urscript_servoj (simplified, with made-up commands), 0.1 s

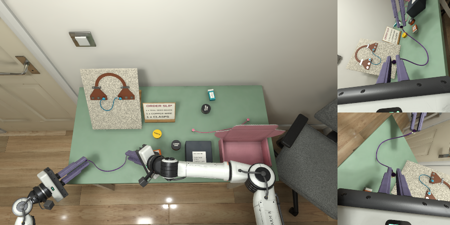R joints 80 8 -93 91 -124 44 -31, 501 193 141, 36 63 -69, 68 33 66, 14. L joints -15 53 22 94 -59 61 -122, 481 381 157, 64 -70 -32, -64 -27 -71, 14. Torso joints 397. Base. Camera 270 42 1165, 38 -2 -92, -6 -100 0
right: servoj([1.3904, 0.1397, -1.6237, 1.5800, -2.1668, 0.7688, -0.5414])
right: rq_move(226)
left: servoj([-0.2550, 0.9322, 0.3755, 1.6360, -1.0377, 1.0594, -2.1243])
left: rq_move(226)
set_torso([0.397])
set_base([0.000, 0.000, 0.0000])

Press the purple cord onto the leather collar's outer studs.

right: servoj([1.3907, 0.1398, -1.6237, 1.5780, -2.1633, 0.7674, -0.5444])
right: rq_move(254)
left: servoj([-0.2528, 0.9329, 0.3733, 1.6343, -1.0373, 1.0601, -2.1246])
left: rq_move(255)
set_base([0.054, 0.000, -0.0061])
